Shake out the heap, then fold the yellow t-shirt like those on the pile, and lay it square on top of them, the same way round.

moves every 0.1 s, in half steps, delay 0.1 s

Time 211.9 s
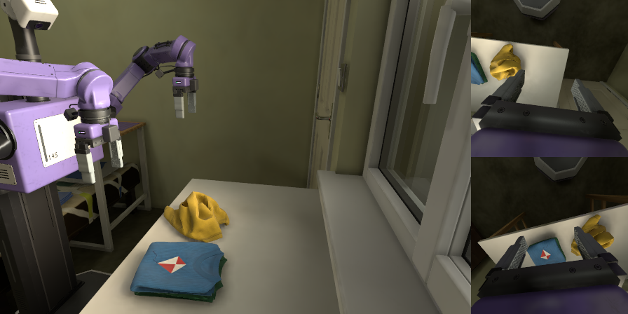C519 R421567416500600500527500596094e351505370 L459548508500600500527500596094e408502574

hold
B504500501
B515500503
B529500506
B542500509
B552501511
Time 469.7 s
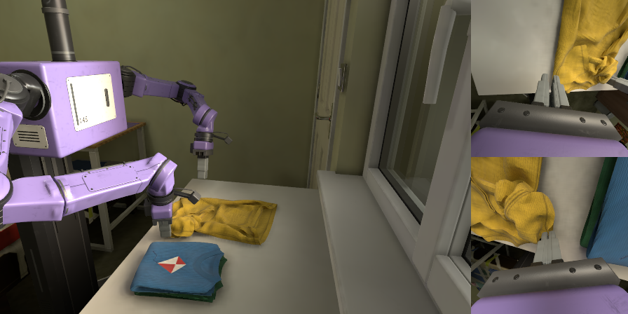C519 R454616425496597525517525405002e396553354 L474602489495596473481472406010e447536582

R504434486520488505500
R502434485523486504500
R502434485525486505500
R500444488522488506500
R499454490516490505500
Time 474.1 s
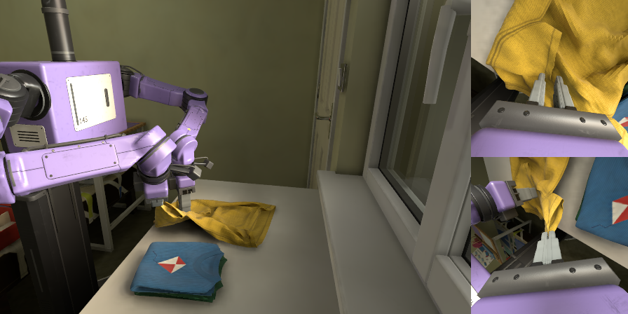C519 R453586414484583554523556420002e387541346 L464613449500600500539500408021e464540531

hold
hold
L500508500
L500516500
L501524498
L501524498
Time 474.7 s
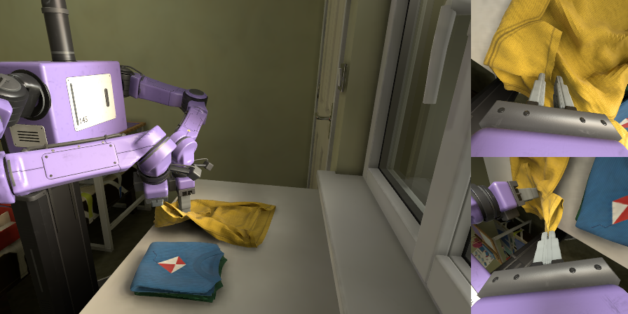C519 R453586414484583554523556420002e387541346 L463615449500600500539500408021e464541531

hold
hold
L500504500
hold
hold
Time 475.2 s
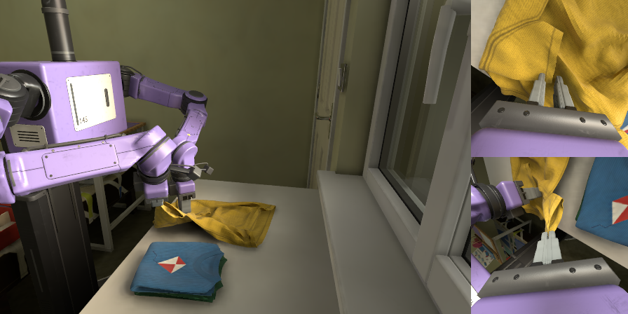C519 R453586414484583554523556420002e387541346 L464618449500600500539500408021e463542530

hold
L499504502
L499506502
L501506503
hold
hold
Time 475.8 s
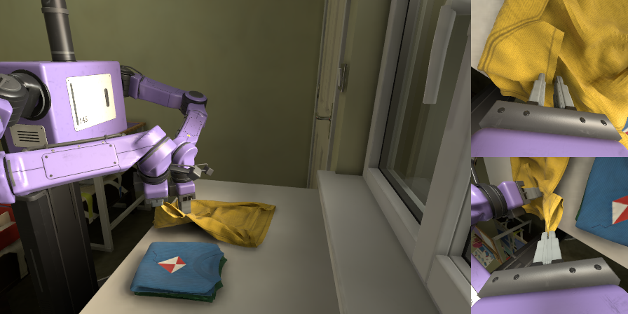C519 R453586414484583554523556420002e387541346 L464619449500600500539500408021e463542530

hold
L498500503501500498490
L496500507501500498490
L496500511500500500495
L496500511500500500495
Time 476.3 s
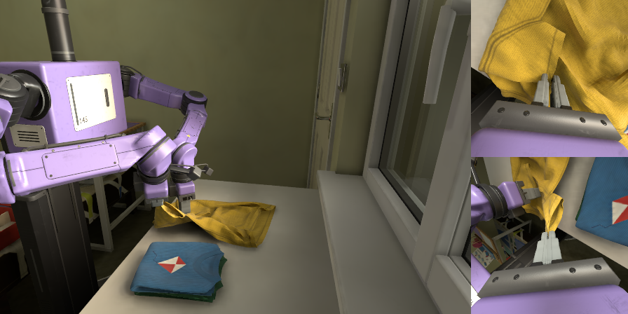C519 R453586414484583554523556420002e387541346 L463619450500600500539500408003e463542531

hold
hold
L499500502
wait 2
L500492504497502501500e499504513
L499482509
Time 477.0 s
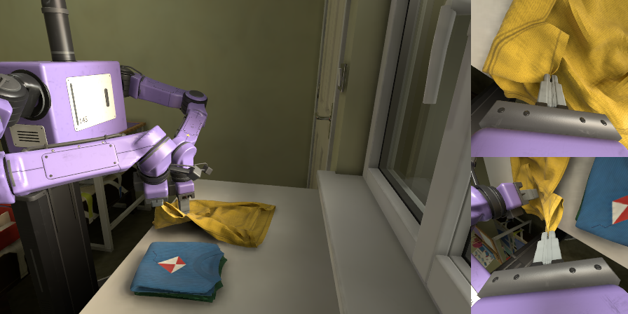C519 R453586414484583554523556420002e387541346 L463619451500600500539500408003e464542532

L498474511495504501500
L498472511495506501500
L500470512495506501500
L500472512495506501500
L499478509
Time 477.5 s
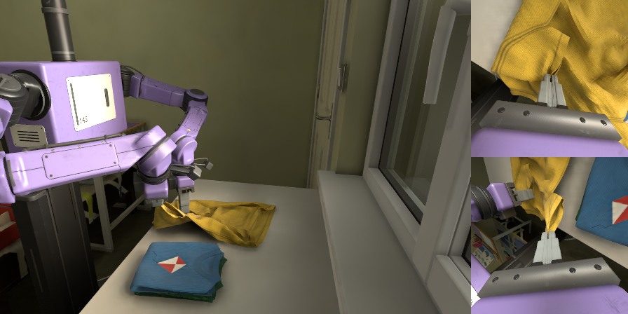C519 R453586414484583554523556420002e387541346 L463614453500600496536497407003e464540537

hold
hold
hold
hold
L502486513496508500500
L505468526493516500500e497494547
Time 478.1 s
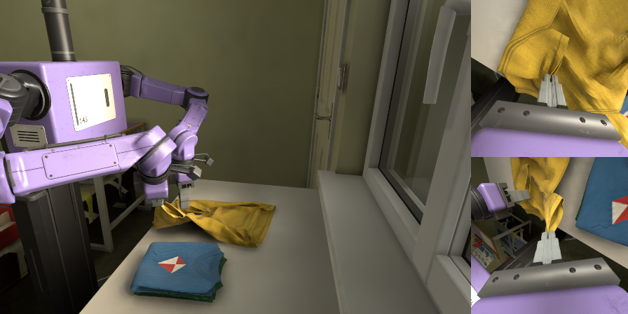C519 R453586414484583554523556420002e387541346 L463612454499600495535496406003e464539539

R502498501 L511446548487526499500e492486579
R502496501 L514430567484536500500e485480603
R503492502 L520420580480542498500e476474618
R505492503 L521420585480544498500e466474624
R508490502501500498500 L526424590478544494500e453478626
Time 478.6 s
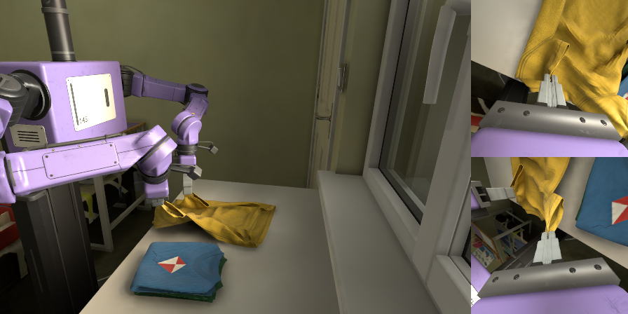C519 R453585414484583554523556420002e388541346 L465600465498599485515486402003e461535558

R511486502499502497500 L531430593476542493500e440478627
R519480500500502496500 L538436597476542490500e430484621
R526472499501504494500 L544440601475540487500
R536466498501504494500 L552442601474540485500
R540460499500504493500 L557444599474538485500
